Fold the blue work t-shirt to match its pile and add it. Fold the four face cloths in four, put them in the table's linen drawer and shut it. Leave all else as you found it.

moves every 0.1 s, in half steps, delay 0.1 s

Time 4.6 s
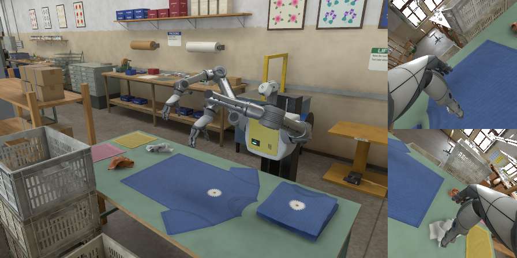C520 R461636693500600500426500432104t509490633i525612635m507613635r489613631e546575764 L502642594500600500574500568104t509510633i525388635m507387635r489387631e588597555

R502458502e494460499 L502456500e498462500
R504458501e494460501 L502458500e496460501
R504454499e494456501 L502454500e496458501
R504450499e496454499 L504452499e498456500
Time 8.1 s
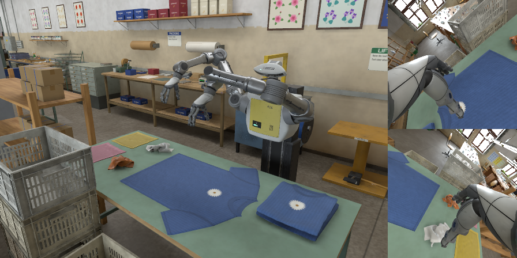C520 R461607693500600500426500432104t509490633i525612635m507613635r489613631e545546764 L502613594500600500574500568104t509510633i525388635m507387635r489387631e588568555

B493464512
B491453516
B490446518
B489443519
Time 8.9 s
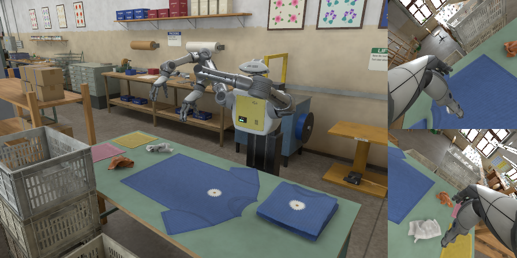C520 R439608709500600500432500426104t509490633i525612635m507613635r489613631e517546787 L489613614500600500568500574104t509510633i525388635m507387635r489387631e578568582

B495477508
hold
hold
hold
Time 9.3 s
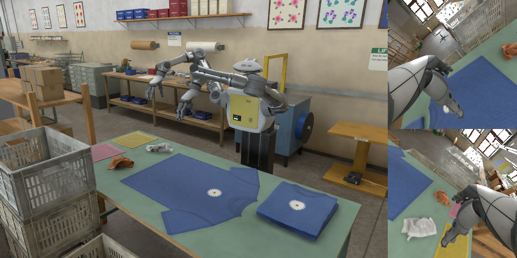C520 R432608714500600500434500425104t509490633i525612635m507613635r489613631e509546793 L485613620501600500566500575104t509510633i525388635m507387635r489387631e576568589

hold
hold
hold
L503498503
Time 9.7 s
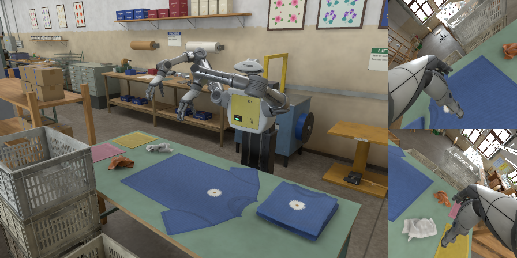C520 R433607713500600500434500425104t509490633i525612635m507613635r489613631e509546793 L486613619500600500566500575104t509510633i525388635m507387635r489387631e575568590

hold
hold
hold
hold
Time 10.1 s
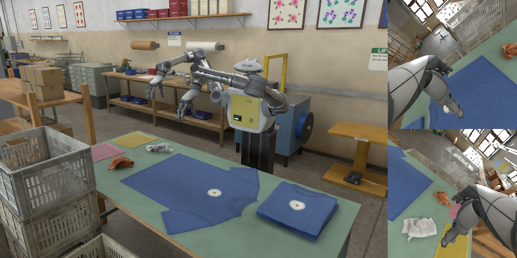C520 R433607713500600500434500425104t509490633i525612635m507613635r489613631e509546793 L486613619500600500566500575104t509510633i525388635m507387635r489387631e575568589

R503494503 L503494503
R503482500e493486498 L503482500e497486503
R504464499e493468498 L504466499e497470500
R504450499e495454497 L504450499e497456500
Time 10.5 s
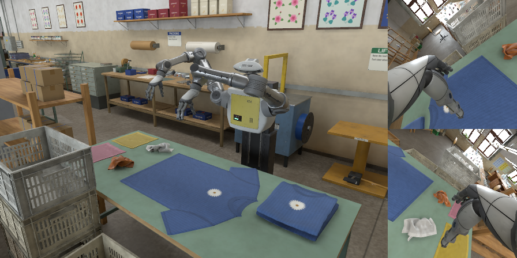C520 R433606713500600500434500425104t509490633i525612635m507613635r489613631e509545793 L485612619500600500566500575104t509510633i525388635m507387635r489387631e575567590

R506442500e497454497 L506442500e497452503
R504444502e497456497 L504444502e498452504
R501454502e495458497 L503454500e497458503
R501456502e493460498 L503458500e496462501
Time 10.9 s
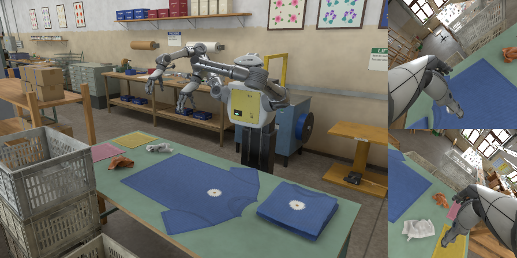C520 R433596713500600500434500425104t509490633i525612635m507613635r489613631e510535793 L486601619500600500566500575104t509510633i525388635m507387635r489387631e575557590

R503456500e493460498 L503458500e496462501
R504456499e494460500 L503458500e496460501
R506458500e493458498 L504458502e496460501
R504456502e493456498 L504456502e496460501
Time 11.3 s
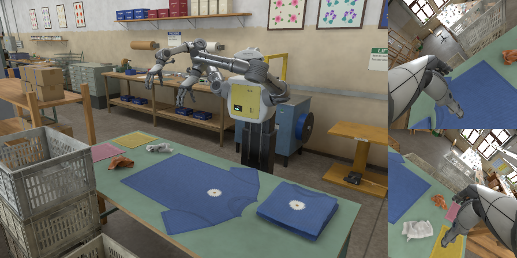C520 R433588713500600500434500425104t509490633i525612635m507613635r489613631e510527793 L485594619500600500566500575104t509510633i525388635m507387635r489387631e575548590

R504464502e492458499 L504464499e496462498
R503478500e490472498 L504478499e496476498
hold
hold
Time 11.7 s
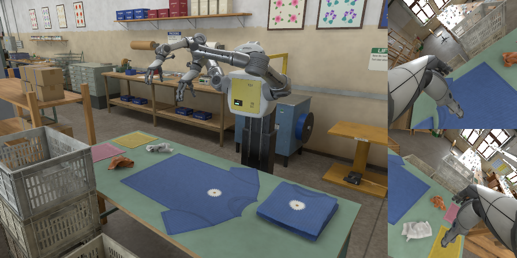C520 R433580713500600500434500425104t509490633i525612635m507613635r489613631e509519793 L486586619500600500566500575104t509510633i525388635m507387635r489387631e575540589

hold
hold
hold
L504498502501500502500
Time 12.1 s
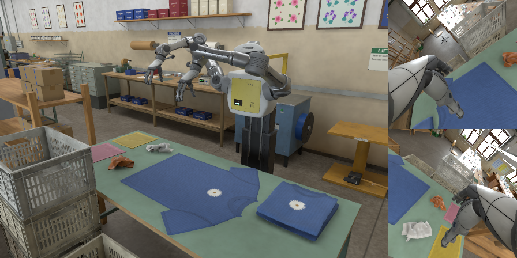C520 R433580713500600500434500425104t509490633i525612635m507613635r489613631e509519793 L485586619500600500566500575104t509510633i525388635m507387635r489387631e575540589

L502504506508498503500
L502514514519496507500e504516489
L501522526533494511500e509524479
L503528537547490515500e516534470
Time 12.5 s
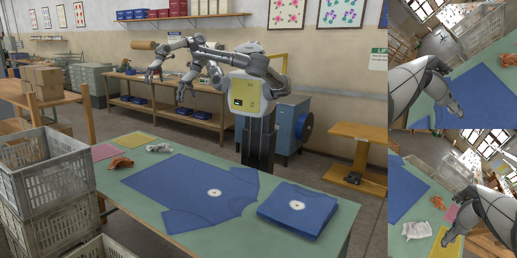C520 R433580713500600500434500425104t509490633i525612635m507613635r489613631e509519793 L485588621498600506565496576104t509510633i525388635m507387635r489387631e576542588

L505528549563484517500e523544462
L509522556578478517500e532556454
L511510562594470517500e538568449
L514494559607460513500e548576445
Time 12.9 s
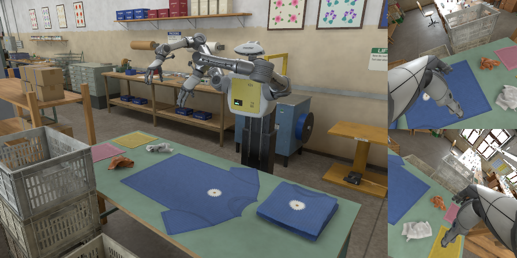C520 R433580713500600500434500425104t509490633i525612635m507613635r489613631e509519793 L485593632485588545558471576104t509510633i525388635m507387635r489387631e581550581

L518474548620452507500e559584443
L519454528635442500500e565594447
L520438499648436491500e577600449
L518432460657430480500e585604455
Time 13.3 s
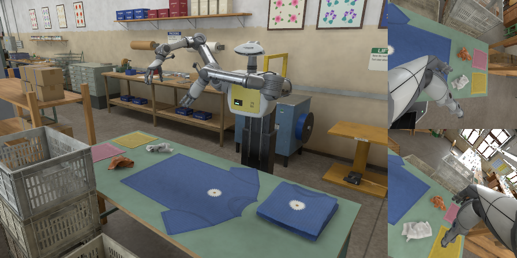C520 R433580713500600500434500425104t509490633i525612635m507613635r489613631e509519793 L486586643458530585539421547104t509510633i525388635m507387635r489387631e592565570

L517438416665428471500e594606461
L522456375671426465500e601602470
L527486339674426460500e609598479
L540526314677426457500
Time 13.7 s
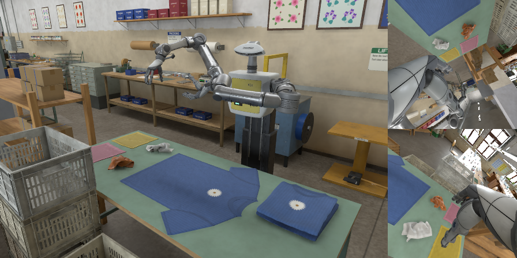C520 R433580713500600500434500425104t509490633i525612635m507613635r489613631e509519793 L487573631423466553520407469104t509510633i525388635m506387635r489387631e611583562

L554568305677426460500
L572610308674424463500
L592648325668422465500
L613672349658418469500e609560522
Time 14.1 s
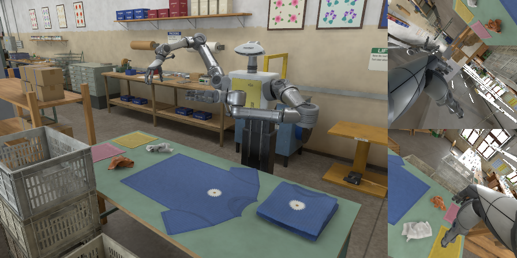C520 R433580713500600500434500425104t509490633i525612635m507613635r489613631e509519793 L496585585410493456544498410104t509510633i525388635m506387635r489387631e634599561

L630684382644416471500e603538524
L642686414630414472500e597528527
L650678444614416473500e586520529
L651662470598418473500e576510527
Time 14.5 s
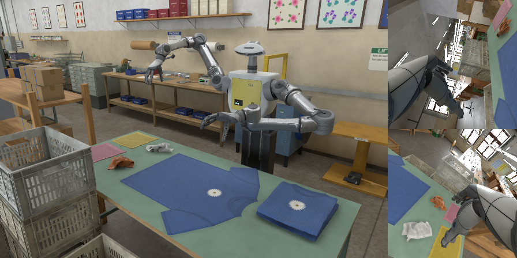C520 R433580713500600500434500425104t509490633i525612635m507613635r489613631e509519793 L523624559449567447585549480104t509510633i525388635m506387635r489387631e656608566

L647642492581422472500
L636620507564430473500
L619594516550440475500
L602572517540450479500
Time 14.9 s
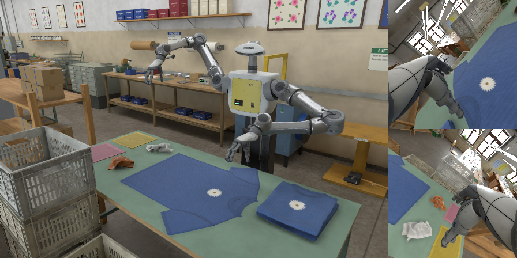C520 R433580713500600500434500425104t509490633i525612635m507613635r489613631e509519793 L553655557484597480583524550104t509510633i525388635m506387635r489387631e671610572

L577550518528464484500
L551532514516476488500
L526516509508488493500
L510504502502496496500
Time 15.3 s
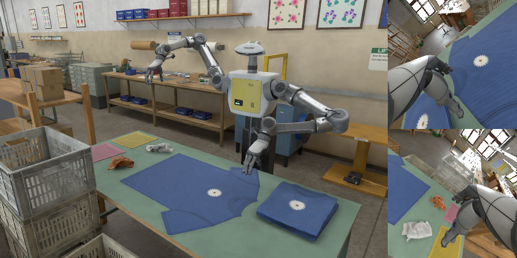C520 R433580713500600500434500425104t509490633i525612635m507613635r489613631e509519793 L570667561498600499567502574104t509510633i525388635m506387635r489387631e677610575

hold
hold
hold
hold
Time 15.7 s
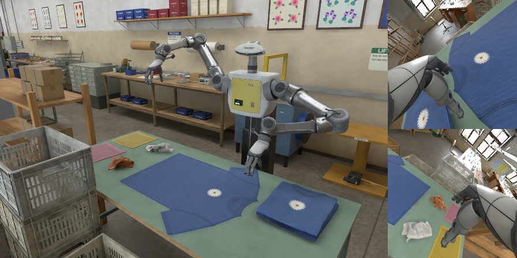C520 R433580713500600500434500425104t509490633i525612635m507613635r489613631e509519793 L571668561500600500566500575104t509510633i525388635m506387635r489387631e677610575

hold
L503498503
L503496503
hold
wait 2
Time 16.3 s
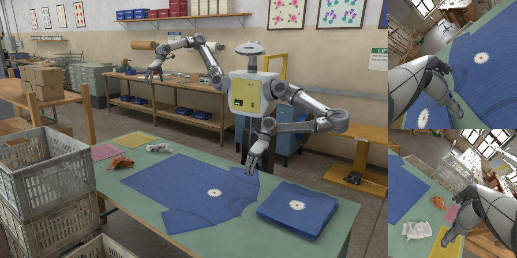C520 R433580713500600500434500425104t509490633i525612635m507613635r489613631e509519793 L571667562500600500566500575104t509510633i525388635m506387635r489387631e677609575

R503500500
R501506489496496501500
R498516473489492502500e474516501
R492528451480488501500e459526501
R488538434473486502500e444538503
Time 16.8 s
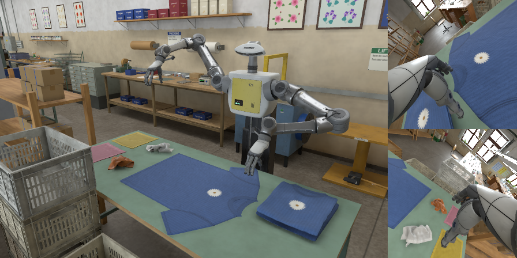C520 R432582709499600495437496422104t509490633i525612635m507613635r489613631e507521794 L571667562500600500566500575104t509510633i525388635m506387635r489387631e677609575

R486548417467484505500e427554505
R484556408460486506500e417568505
R484564402457494505500e409586502
R483576407460502506500e408600498
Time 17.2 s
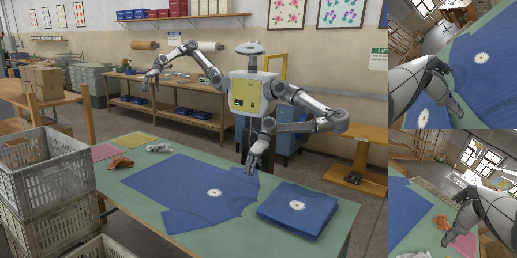C520 R429593690499596472445476420104t509490633i525612635m507613635r489613631e493530794 L571667562500600500566500575104t509510633i525388635m506387635r489387631e677609575

R482590412464510505500e407614491
R484608421472518501500
R494624431485524497500
R507640444498528494500
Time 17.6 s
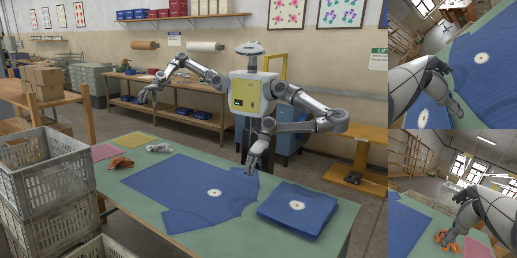C520 R425612672495587452440458432104t509490633i525612635m507613635r489613631e475552793 L571667562500600500566500575104t509510633i525388635m506387635r489387631e677609575

R527648455512526492500e436642463
R549646462523520493500e447644454
R570638471534510494500e457632447
R585620476540502494500e465614438
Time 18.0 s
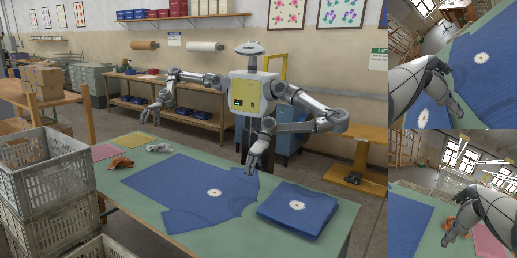C520 R431642663493592462427469439104t509490633i525612635m506613635r489613631e462579786 L571667562500600500566500575104t509510633i525388635m506387635r489387631e677609575

R591600482540494494500e475602437
R590580488537490494500e483590443
R580560494534488494500e488574447
R567542498529486496500e490552455
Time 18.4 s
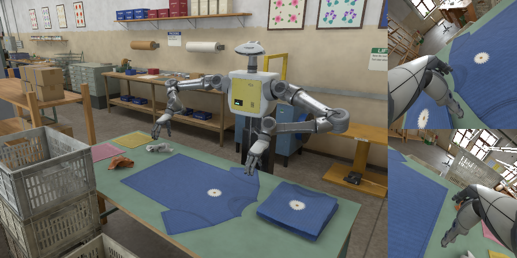C520 R448662661498599487429490430104t509490633i525612635m506613635r489613631e457601775 L571667562500600500566500575104t509510633i525388635m506387635r489387631e677609575

R548528501520488499500e494534466
R528514502511494498500e496516480
R511504501504498499500e498508489
hold
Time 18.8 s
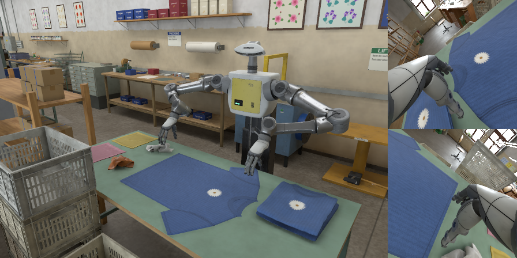C520 R457668661500600500434500425104t509490633i525612635m506613635r489613631e456608768 L571667562500600500566500575104t509510633i525388635m506387635r489387631e677609575

hold
hold
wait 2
R501496504
hold
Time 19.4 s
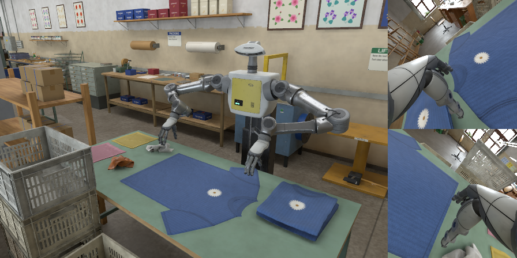C520 R457668661500600500434500425104t509490633i525612635m506613635r489613631e456609768 L571667562500600500566500575104t509510633i525388635m506387635r489387631e677609575

hold
hold
R501502502t500502501i500498501m500498500r500498500 L501502502t500498501i500502501m500502500r500502500
R501506502t501505501i500495501m500494500r500494500 L501508502t501495501i500505501m500506500r500506500
R503514500t501508500i500492500m500491500r500491500 L501516502t501492500i500508500m500509500r500509500
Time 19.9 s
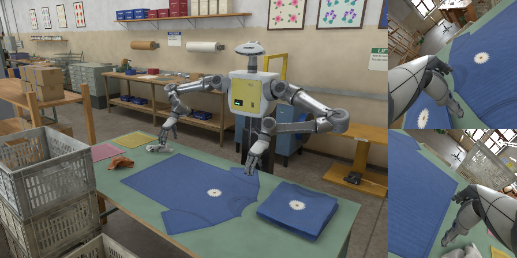C520 R457668662500600500434500425103t509491633i525610636m506611635r489612631e456608768 L571668562500600500566500575103t509509633i525390636m506389635r489388631e677609575

R503520500t502509500i500492499m500490500r500490500 L500522503t502490500i500508499m500510500r500510500
R501528502t502510500m500490500r500490500 L500528503t502490500m500510500r500510500
R500534503t502510500i500494499m500490500r500490500 L501534502t502490500i500506499m500510500r500510500
R503538503t502510500i500492500m500489500r500490500 L503538503t502490500i500508500m500511500r500510500
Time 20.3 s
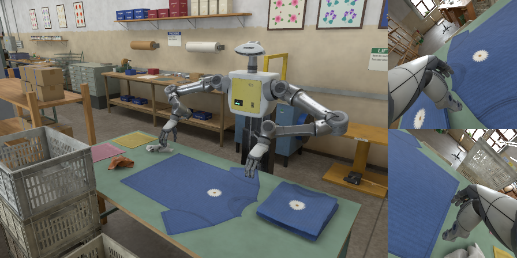C520 R457673662500600500434500425080t511503634i525600635m506599635r489599631e457611768 L571673562500600500566500575079t511496634i525400635m506402635r489401631e677613575

R504538502t502511500i500490500m500489500r500490500 L503538503t502490500i500510500m500511500r500510500
R501538502t502510500i500490500m500494500r500495500 L500536503t501491500i500510500m500505500r500505500
R501538502t501504500i500495500m500495500r500495500 L500538503t501496500i500505500m500505500r500505500
R501536502t500503500i500495500m500496500r500496500 L501538502t500497500i500505500m500504500r500504500
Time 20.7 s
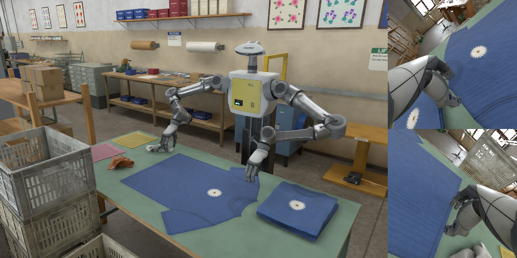C520 R457681662500600500434500425055t513516634i525588635m506587635r489588631e458617768 L571681562500600500566500575056t513484634i525412635m506412635r489412631e677618577

R503536500t500502500i500498500m500498500 L501536502t500498500i500502500m500502500
R501536502t501512498i500493499m500496499 L500536503t501488498i500508499m500503499e494520505
R501536502t500501500i500498500m500499500 L500536503t500499500i500502500m500501500
R501532502 L501532502500500500500t500494500i500504500m500503500
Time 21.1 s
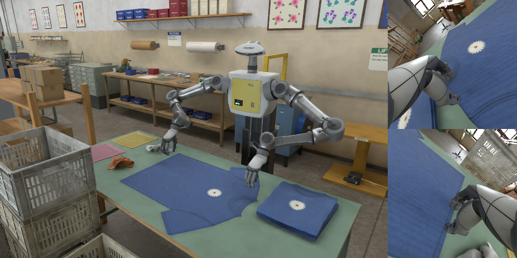C520 R457689662500600500434500425043t514523633i525582635m506583635r489585631e460622768 L571689562500600500566500575044t514477633i525418635m506417635r489415631e676623579

R501526502t499494501 L501528502t499505501i500498501m500499501
R501516502m500501500 L501518502m500499500
R501510502t500499500 L501510502
R501504502
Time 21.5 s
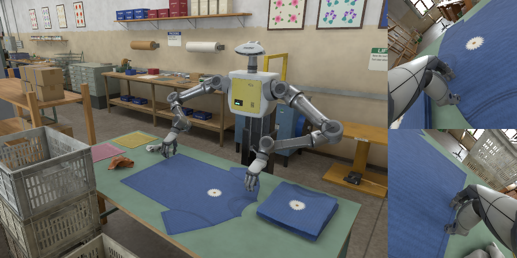C520 R457694662500600500434500425049t513518634i525583635m506584635r489585631e462626768 L571694562500600500566500575048t513481634i525417636m506416635r489415631e675626580

L501500502
hold
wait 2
R501504502 L501504502
R501512502 L501512502
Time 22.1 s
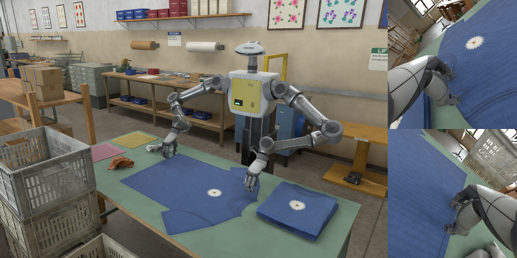C520 R457694662500600500434500425049t513518634i525583635m506584635r489585631e462626768 L571695562500600500566500575049t513482634i525417636m506416635r489415631e675627580

R501518502 L501518502
R501516502 L501520502
R501510502 L501518502
L501516502
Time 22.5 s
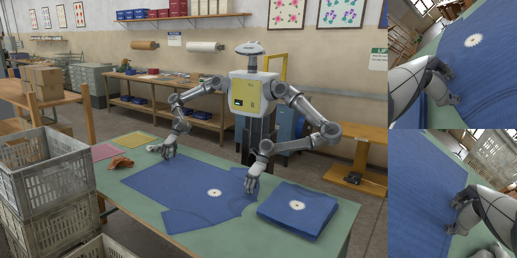C520 R457697662500600500434500425049t513518634i525583635m506584635r489585631e463628768 L571698562500600500566500575049t513482634i525417636m506416635r489415631e675629581

R501500502 L501514502
R503502500
R502504499 L504510502i501498500
R500504497 L504508502
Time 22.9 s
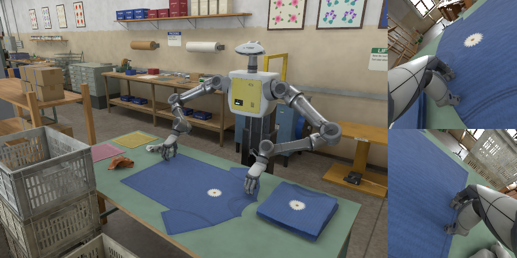C520 R457698662500600500434500425049t513518634i525583635m506584635r489585631e463629767 L570699562499600499566501575049t513482634i524418635m506417635r489415631e675630582

R500504500 Lm500499501
R501504502
R501506502 L503506503i500498500
Li500498500
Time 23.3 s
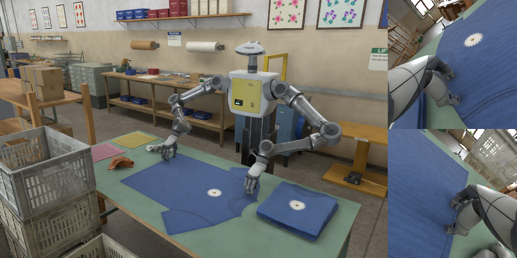C520 R457699662500600500434500425049t513518634i525583635m506584635r489585631e463630767 L571699562500600499566501575049t513482634i525417635m506417635r489415631e675630582

R501506502 Lm501499501
Li501498501
Ri501501501
R501504502 Lm500498501
Rm500500501 L501508502i500498500
Rt500500501
Ri500502500
hold
Lt500501500
hold
Rm501501500
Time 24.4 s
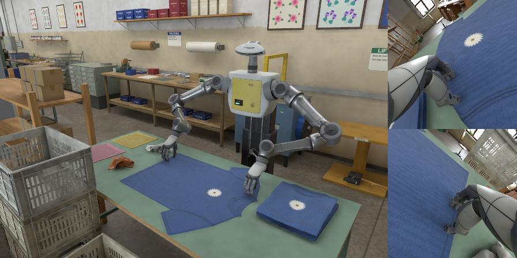C520 R457699662500600500434500425049t513518635i525583636m506583636r489585631e463630767 L571699562500600499566501575049t513482634i525417635m507417635r489415631e675630582

Ri500502499 Li500497500
Rt500500499 Lm500497501
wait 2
Ri500500501m500501501
Rm499500501r500499500 Lt500499501i500499501m500499501r500501500
R501504502498500501500t501504500i500496500m499496500r500495500 L501506502500500500500t501496500i500504500m500504500r500505500
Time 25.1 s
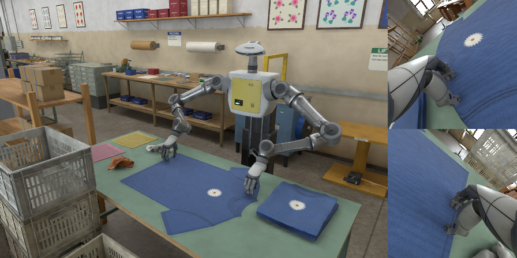C520 R457699662500600500434500425050t513518634i525584635m507584635r489585631e464630767 L571699562500600499566501575050t513482634i525416635m507417635r489415631e675630582

R501504502497500503500i500495500m500495500 L503506503498500501500t501495500i500505500m500505500
Ri500495500m500495500r500495500 Lt501494500i500505500m500505500r500505500
Rt501504500i500495500m500495500r500495500 L504508502500500503500i500505500m500505500r500505500
R501506502i500495500m500495500r500495500 Lt501495500i500505500m500505500r500505500
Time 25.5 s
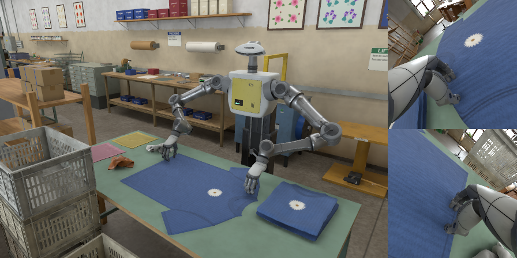C520 R457699662499600499434498425044t513519634i525579635m507579635r489579631e464630768 L571699562499600498566502575042t514480634i525421635m507421635r489421631e675631582

Rt501504500i500495500m500495500r500495500 L501506502t501494500i500505500m500505500r500505500
Ri500495500m500495500r500495500 Li500505500m500505500r500505500
Rt501504500i500495500m500495500r500495500 Lt501494500i500505500m500505500r500505500
Rt501505500i500495500m500495500r500495500 Lt501493500i500506500m500505500r500505500
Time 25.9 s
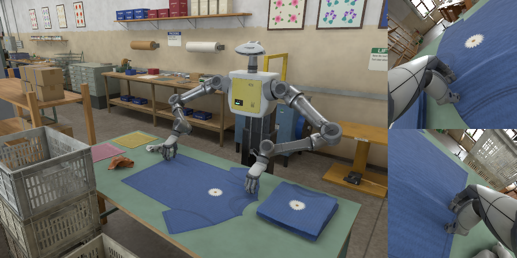C520 R457699662499600499434498425037t514520634i525574636m506573635r489572631e464630768 L571699562498600499566502575035t514477635i525427636m507427635r489428631e675631582

Ri500495500m500495500r500495500 Lt501493500i500506500m500505500r500505500
Rt501505501i500494500m500495500r500495500 Lt501492500i500506500m500506500r500505500
Rt501505501i500494500m500495500r500495500 L503504500t501492500i500506500m500506500r500505500
Rt501506500i500494500m500495500r500495500 Lt501492500i500506500m500506500r500505500
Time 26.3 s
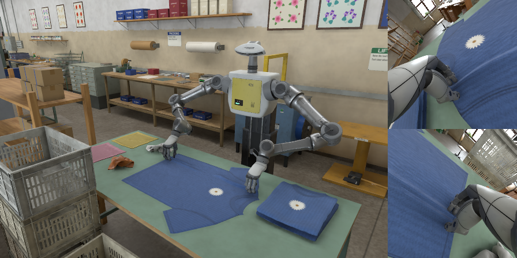C520 R457699662499600499434498425028t514523634i525568636m507567636r489566631e464630768 L571699562498600499566502575023t515472635i525433636m507434636r489434631e676630582

Rt501508500i500494500m500495500r500495500 L500506500t501492499i500507499m500506499r500505500
R501506502498500501500t502509500i500493500m500494500r500495500 Lt501492499i500507499m500506499r500505500
R501504502t501509500i500493500m500494500r500495500 Lt501492500i500506500m500506500r500505500
Rt502509499i500492499m500494499r500495500 Lt501494500i500505500r500505500
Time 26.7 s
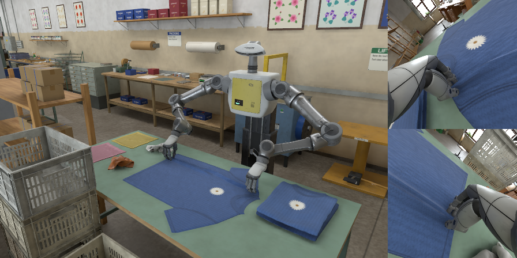C520 R457699662499600498434498425016t515528635i525561636m507560636r489559632e464630768 L571699562498600498566502575007t516464635i525441635m507441635r489441632e676631582

Rt501509499i500492498m500494499r500494500 Lt501494500i500506500m500505500r500506500
Rt501508500m500494500r500494500 Lt501494499i500506498m500506499r500506500
R500504503t500503500i499496499m500495500 Lt501493498i499503499m500502499
Rt502513496i498494498m500497498 Lt502480494i497510497m499506497
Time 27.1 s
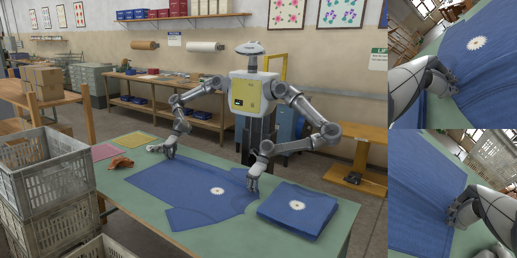C520 R457699662498600498434498425005t516533636i526554635m507554636r489552632e464630768 L571699562498600498566503575002t516462636i526445636m507444636r489447632e676631582

Rt503526491i496486495m499493496 Lt504469487i495516493m499509495
Rt505536485i495481491m499490494 Lt505464483i495519491m499511494
Rt504535486 Lt505464484
Rt504534486 Lt505465484
